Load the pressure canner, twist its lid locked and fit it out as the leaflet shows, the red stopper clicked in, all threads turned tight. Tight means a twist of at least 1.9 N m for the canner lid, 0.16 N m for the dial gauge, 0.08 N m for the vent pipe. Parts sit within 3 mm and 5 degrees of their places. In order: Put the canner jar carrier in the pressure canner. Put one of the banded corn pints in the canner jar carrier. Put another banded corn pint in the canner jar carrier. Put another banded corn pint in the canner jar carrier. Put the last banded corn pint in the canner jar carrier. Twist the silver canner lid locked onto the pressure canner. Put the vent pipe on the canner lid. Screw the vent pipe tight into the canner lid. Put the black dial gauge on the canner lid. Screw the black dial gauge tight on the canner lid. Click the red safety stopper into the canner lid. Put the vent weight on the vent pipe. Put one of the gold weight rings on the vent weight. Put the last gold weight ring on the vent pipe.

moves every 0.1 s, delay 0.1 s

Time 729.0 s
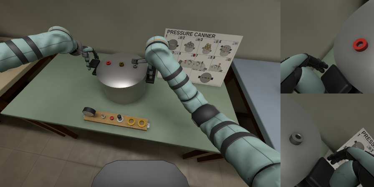C555 R517594353499600500519500598081t512493604i518589604m504591605e562590289 L439594370501600500478501402080t513508604i518415606m503415605e392541285 E500545

R501467498i500498500m500496500e496482512 L484469472
R500471497m500495500e497483510 L479467464500499500500
R500480498i500502499e503485509 L477468461
R501489499e504490506 L477468461499499500500
Ri500503499 L477468461
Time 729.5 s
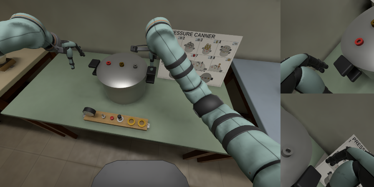C555 R517581354500600500519500598078t512493604i518582606m504585605e562582294 L428578354500600501480501402079t513507604i518415606m503415605e382531272 E500545

L477468461499499500500
L477468461
L477470462499499500500
L479475465
L486490476499499500500
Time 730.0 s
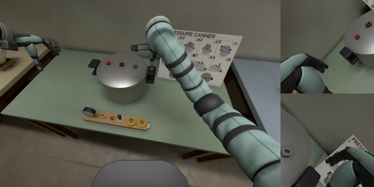C555 R517581354500600500519500598077t512494604i518582607m504585605e562581295 L415562333500600501482501402079t513506605i518415606m503415605e373521248 E500545

L493504488
L498506495
hold
hold
hold
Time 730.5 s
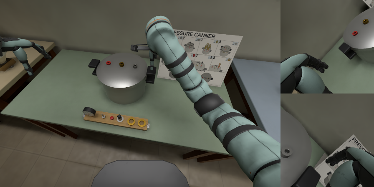C555 R517581354500600500519500598077t512494604i518582607m504585605e562581295 L412563328500600500482500402079t513506605i518415606m503415605e372520240 E500545

hold
hold
L502499499
L503499499
L503498499
hold
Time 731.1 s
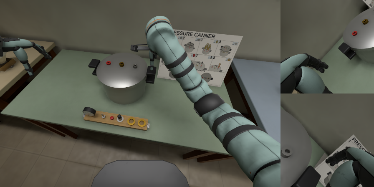C555 R517581354500600500519500598077t512494604i518582607m504585605e562581295 L412563328500600500483500402079t513506605i518415606m503415605e372520240 E500545

hold
hold
B499506495
B498517486
B497529476
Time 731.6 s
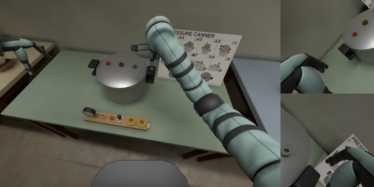C555 R517581354499600500519500598077t512494604i518582607m504585605e561581295 L412562328500600500483500402079t513506605i518415606m503415605e372520239 E500545

B497541468
B496550461
B496557455
B496561451
B496561450
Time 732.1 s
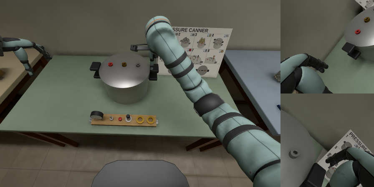C555 R517581354500600500519500598077t512494604i518582607m504585605e564581297 L412563329500600500483500402079t513506605i518415606m503415605e375520238 E500545

B495559452
B496555457
B496548462
B497538469
B498527478
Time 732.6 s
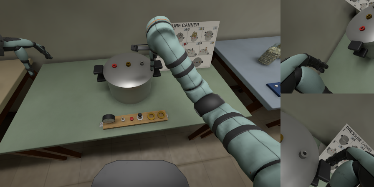C555 R518581354500600500519500598077t512494604i518582607m504585605e565581296 L413563329500600500482500402079t513506605i518415606m503415605e375520239 E500545

B499514489
hold
hold
hold
hold
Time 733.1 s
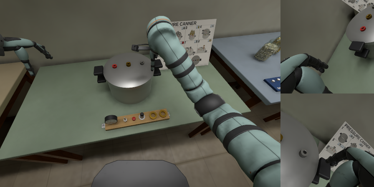C555 R518581354499600500519500598077t512494604i518582607m504585605e562581295 L413563328500600500482500402079t513506605i518415606m503415605e372520241 E500545

hold
hold
hold
hold
hold
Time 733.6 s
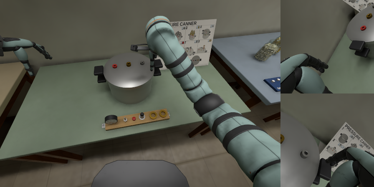C555 R518581354500600500519500598077t512494604i518582607m504585605e562581295 L412563328500600500483500402079t513506605i518415606m503415605e373520240 E500545

hold
R497497494500498500500t500507500i500500499m500494500
R493496488500495500500t500512500i500495499m500489500
R487500478500490500500t500512500i500495499m500488500
R481504469500485500500t500511500m500488500e505508495
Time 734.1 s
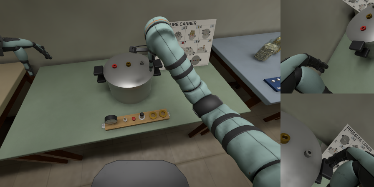C555 R515581350500600500513500599063t512502605i518578607m504578605e561582294 L412563328500600500483500402079t513506605i518415606m503415605e372520240 E500545

R478506464500482500500t500512500i500494499m500488500e509505497
R477507462500481500500t500511500i500491499m500489500e504507495
R475508462499481500500t500504500i500490500m500495500
R474507462499481500500t500503500i500490500m500497500e500505496
R475509462499481500500t500502500i500495500e503502499
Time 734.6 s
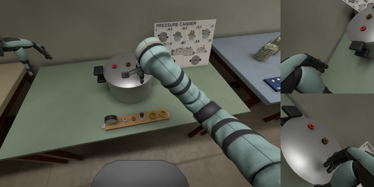C555 R501586331500600501479499598038t512515605i518567605m504563605e562587291 L412563329500600500482500402079t513506605i518415606m503415605e372520240 E500545

R476512462499481500500m500498500
R476518462499481501500t501515497i500491498m500494499
R477525463499482501500t500503500i500497500m500499500e498516488
R480534468499484500500t500498500i500501500e503517486
R483541474500486500500i500504501
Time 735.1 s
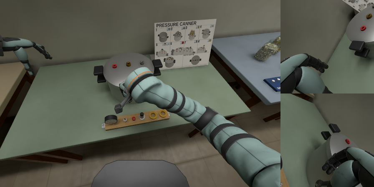C555 R488597311500600500446500584024t513523604i518558605m504559605e562592287 L412563329500600500483500402079t513506605i518415606m503415605e372520240 E500545

R489545481500491501500
R494545488499495501500
R498534494500497500500
R500521498
R500509499
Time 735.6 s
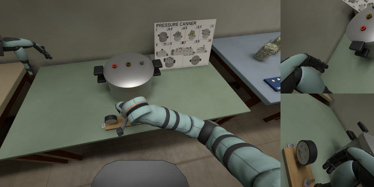C555 R483619304500600500436500577032t512517604i518562606m504561605e566602278 L412563329500600500483500402079t513506605i518415606m503415605e372520241 E500545

R501502499
R501499499
hold
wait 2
R501503499
R502510499500500501500
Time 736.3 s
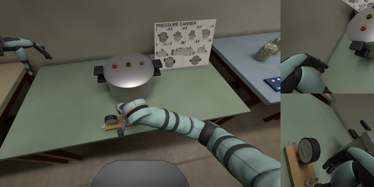C555 R483621304500600500436500577032t512517604i518562606m504561605e567603277 L412563329500600500483500402079t513506605i518415606m503415605e372520241 E500545

R502519499
R502524499
R501521499
R501514499t500503500i500496500m500497500
R501506499t500509500i500491500m500492500
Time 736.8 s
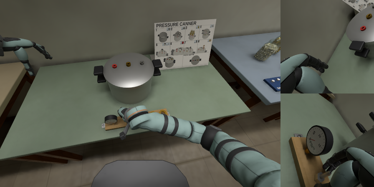C555 R483632304500600500436500577032t512517604i518562606m504561605e569605274 L412563329500600500482500402079t513506605i518415606m503415605e372520241 E500545

Rt500512500i500487500m500488500
Rt500505500i500497500m499497500
Rt501505499i500496499m500498499
Rt501509497i500494497m500498498
Rt501513496i500490497m500496498
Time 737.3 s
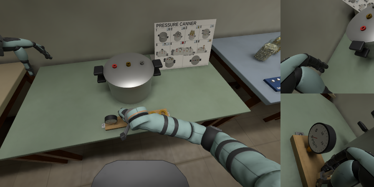C555 R483633304500600500436500577015t513526604i518553606m504553605e570606273 L412563329500600500483500402079t513506605i518415606m503415605e372520241 E500545

Rt501511497
hold
R501497499t502510497i499490497m500498500
R501491499t503511497m500497500
R500481499
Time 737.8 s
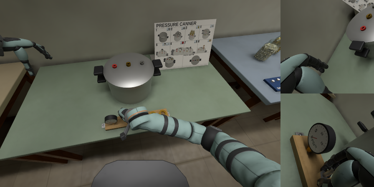C555 R483632304500600500436500577011t512528604i519552605m503550604e570606273 L412563329500600500483500402079t513506605i518415606m503415605e372520241 E500545

R500466499e494492511
R501454500e491488516
R502448502
R503446505
R505446511
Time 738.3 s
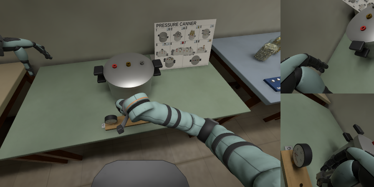C555 R483610305499600500436499577010t512528604i518552605m503549604e566601279 L412563329500600500483500402079t513506605i518415606m503415605e372520241 E500545

R508448519
R511455527
R514462535
R516470542500500500500
R518478546
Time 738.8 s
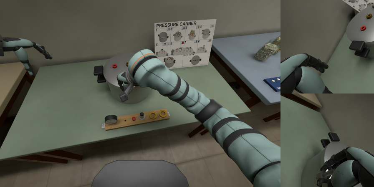C555 R489586320500600500436500577010t512528604i518552605m503549604e563586292 L412563329500600500483500402079t513506605i518415606m503415605e372520241 E500545

R519487548
R519493549e501493504
R520496550e499493504
R520499550e498490505
R519499549
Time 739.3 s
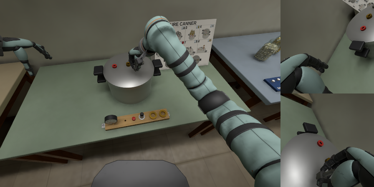C555 R499581347499600499436500576010t512528604i518552605m503549604e565579296 L412563328500600500483500402079t513506605i518415606m503415605e372520240 E500545

R517500545
R513501532
R508503518
R505502508
hold
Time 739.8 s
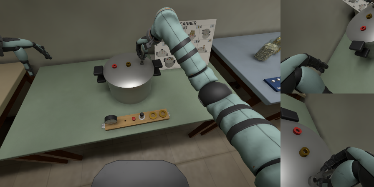C555 R505582366499600499436500577010t512528604i518552605m503549604e564572299 L412563328500600500483500402079t513506605i518415606m503415605e372520240 E500545

hold
hold
R501499498502503501500i499489496m500497498
R500500498503506500500
R500503498503509499500
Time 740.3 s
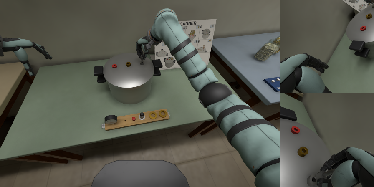C555 R505582366499600502438498579010t512528604i518552605m503549604e564572299 L412563328500600500483500402079t513506605i518415606m503415605e372520240 E500545

R501506497504512499500
R501507498503508500500
R501508499
R501507499
R501503499
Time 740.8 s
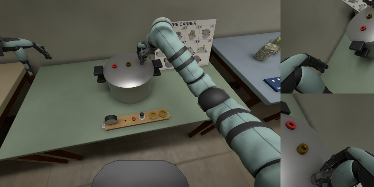C555 R505587366500600506449495586010t512527604i518551605m503548603e564576297 L412563328500600500483500402079t513506605i518415606m503415605e372520240 E500545

hold
R501501499
hold
hold
R500500499497500500500t504514495i498489496
R500499499494501500500m501498499
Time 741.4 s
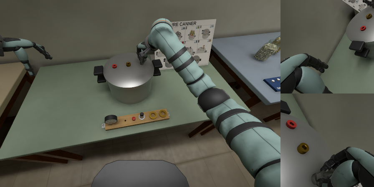C555 R505587366500600505449496586010t512528604i518552605m503548603e564577297 L412563329500600500483500402079t513506605i518415606m503415605e372520241 E500545

R500498499496505501500
R500499499499512501500
R500499498500528500500
R500499498499543500500e480496501
R499499498500550500500e478487505
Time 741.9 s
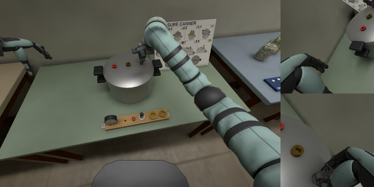C555 R505587366500600500478500598010t513528604i517552605m504549603e561576298 L412563328500600500483500402079t513506605i518415606m503415605e372520240 E500545

R499499498500552500500e477476508
R499499498500552500500e473467509
R500499499500552500500e463467504
R500498500501551500500
R500498500501549499500t502511496i500491497
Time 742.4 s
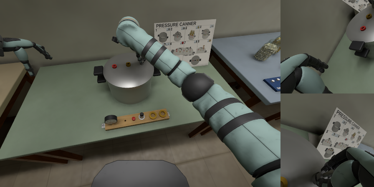C555 R505587366499600500569500572010t512527604i517551605m504549603e546563301 L412563329500600500483500402079t513506605i518415606m503415605e372520241 E500545

R500499498500535499500t502505499i500497499m500499500
R501499498500519500500t502500500i500501500m500500499
R501498498501509500500t502499500i500502500m500501500
R502498498501503500500t502498500i500502500m500502500
Rt501498500i500503500m500502500
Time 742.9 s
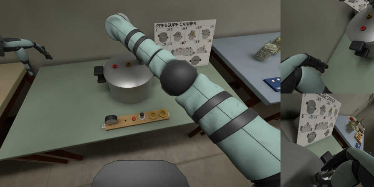C555 R505587366501600500594499534014t511525604i517553605m504551604e527549297 L412563329500600500482500402079t513506605i518415606m503415605e372520241 E500545

Rt501498500m500503500
Rt501498500
hold
hold
Ri500501500m500502501e501496501
R502499497500498500500
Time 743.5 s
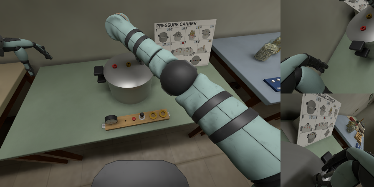C555 R505587366500600500594500534020t512523604i517556605m504554604e527548297 L412563329500600500483500402079t513506605i518415606m503415605e372520240 E500545

R502499497500493500500m500502501
R502498497500483500500t500499501m500502501e529520510
R502498497500467501500
R503499497499456500500
R503499497499452500500
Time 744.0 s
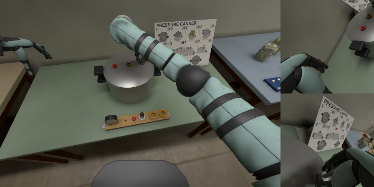C555 R505587366500600501575499566023t512522605i517557605m504557605e541556301 L413563328500600500482500402079t513506605i518415606m503415605e373520240 E500545

R501498498500451501500
R500498498500451501500
R501498499500451500500
R502498500500451500500
R501497500500451501500
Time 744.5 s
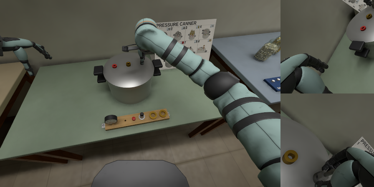C555 R505587365501600500492500600023t512522605i517557605m504557605e565563302 L412563328500600500483500402079t513506605i518415606m503415605e372520240 E500545

R501497500500452501500
R501498500500452501500
R501498501500451501500
R501497501500452501500t500507500i501495500m500495500
R501498500500452501500
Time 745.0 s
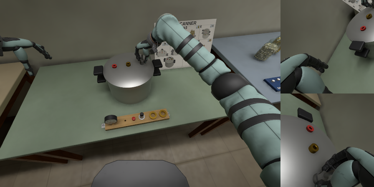C555 R505587366501600500415501553023t512522605i517557605m504557605e571564301 L412563328500600500483500402079t513506605i518415606m503415605e372520240 E500545

R501498499500459501500m500495500
R500498498501473501500t500503499i500499500m500499500
R500498498501489500500t500509497i499495498m500499499
R501498498500502499500t501516494i499492497m500497498
R501498499500516499500t501518494i499490497m500496498
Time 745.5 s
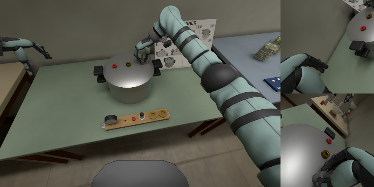C555 R505587366499600500400499505014t513526605i518552605m504552605e561557304 L412563328500600500483500402079t513506605i518415606m503415605e372520240 E500545

R501498499501534500500
R501498499501545500500e527518493
R501498499500548500500
R501498499500549501500
R501498499501548501500
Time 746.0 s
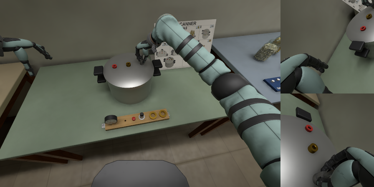C555 R505587366500600499428501569012t513528605i518552605m503551605e572564301 L412563329500600500482500402079t513506605i518415606m503415605e372520240 E500545

R501498499501548500500
R501498499500549500500
R501498499500549501500
R501498499500548501500
R501498499500548500500
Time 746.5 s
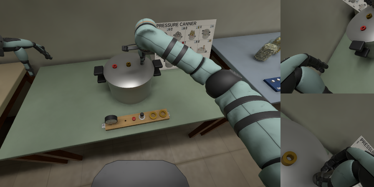C555 R505587366500600500513500599012t513528605i518552605m503552605e566562303 L412563329500600500483500402079t513506605i518415606m503415605e372520240 E500545

R501498499500549500500t501513496i500492497
R502497499501549500500t501515495i500491497
R502497499501548499500t501516494m500496498
R501498498500541499500t501509497i499495498m500498499
R502498497500526499500t501501500i499501500m500499500
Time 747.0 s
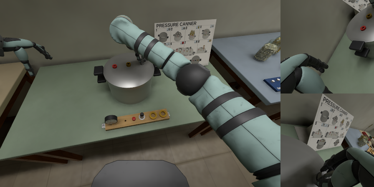C555 R505587366500600500586500551011t511528604i518551605m503552605e540555301 L412563328500600500483500402079t513506605i518415606m503415605e373520240 E500545

R503497497501513500500t501499500i499502500m501500500
Rt501498500i500502500m500501500
R503498497501501500500t500498500i500502500m500502500
Rt500497500i500503500m500503500
Rt500496500i500503500
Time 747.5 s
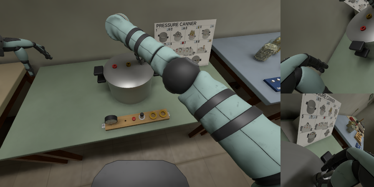C555 R505587366501600500594499534017t512525605i518554605m503554605e528547298 L412563328500600500482500402079t513506605i518415606m503415605e372520240 E500545

Ri500502500
Rm500501500
R503499496
Rm500501500
hold
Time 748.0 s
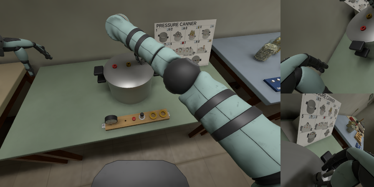C555 R505587366501600500594499534023t512522605i518557605m503556605e529548298 L412563329500600500483500402079t513506605i518415606m503415605e373520240 E500545

hold
hold
R502498497500499500500
R502499497500495500500
R502499497500489500500
R502498498500474501500e537521511
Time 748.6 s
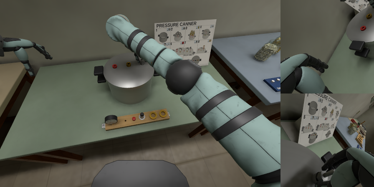C555 R505587366501600500592499540023t512521605i518557605m503557605e531550299 L412563329500600500483500402079t513506605i518415606m503415605e373520240 E500545

R502498498500459501500
R503499497500453500500
R502498497499452500500
R501498498499451500500
R501498499500451500500
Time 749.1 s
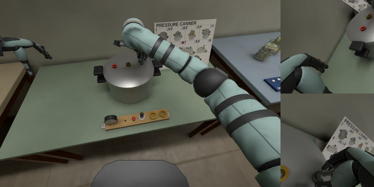C555 R505587365500600500536500593023t512521605i518557605m503557605e556560303 L412563328500600500482500402079t513506605i518415606m503415605e372520240 E500545

R501498499500451501500
R501498499500451501500
R501498500500451501500
R502498500500451501500
R501498500500451501500
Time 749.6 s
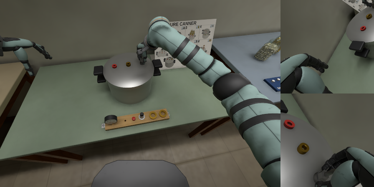C555 R505587365501600500446500584023t512521605i518557605m503557605e573564301 L412563328500600500482500402079t513506605i518415606m503415605e372520240 E500545

R501498500500452501500t500504500i500498500m500497500
R501498500500452501500t500506500i500501500m500495500
R501498499500454501500i500501500
R500498499500467501500t500505500m500495500
R500498498501483500500t501504499i500496500m500499500
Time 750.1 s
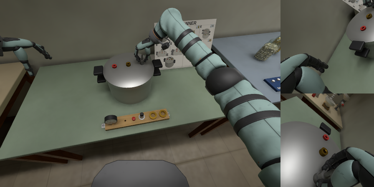C555 R505587365499600499401499512017t512526605i518557605m503553605e565560303 L412563328500600500483500402079t513506605i518415606m503415605e372520240 E500545

R501498498501498499500t501510497i500492499m500498499
R501498498500510500500t502516494i499489497m500497498
R501498498500527500500
R501498498500541500500t502516494i499491497m500494498
R501497498500547500500t502515495
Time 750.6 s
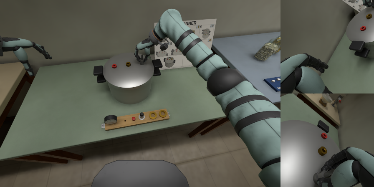C555 R505587365500600500405500532011t513529604i517553605m503551605e567560302 L412563328500600500482500402079t513506605i518415606m503415605e372520240 E500545

R500498498500548500500
R500498499500548501500i500490497e503500499
R501497499500548501500
R501498499500549500500
R501498499500549500500
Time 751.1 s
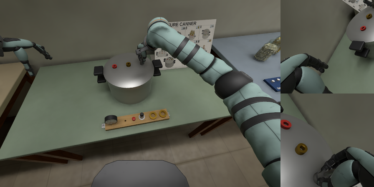C555 R505588365500600500468500595010t513529604i518553605m503550605e573562302 L412563329500600500483500402079t513506605i518415606m503415605e372520240 E500545

R501497499500549500500
R501498499500548500500t501512496i499492498m501497499
R502498499501548500500t500511496i499493498m501498499
R502497499501549500500t500510497i499494498
R502497499500549500500t500512496i499493498
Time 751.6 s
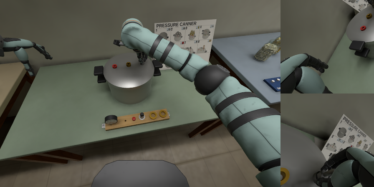C555 R505588365500600500557500582011t513528604i518552605m504550605e556558303 L412563329500600500483500402079t513506605i518415606m503415605e373520240 E500545

R502497499500546499500t501510497i499495498m500498499
R502498498501533499500t501504499i500498500m500499500
R503498497501518499500t501500500i500501500m500501500
R503497497501507500500t501499500i500502500
Rt501498500i500502500m500502500
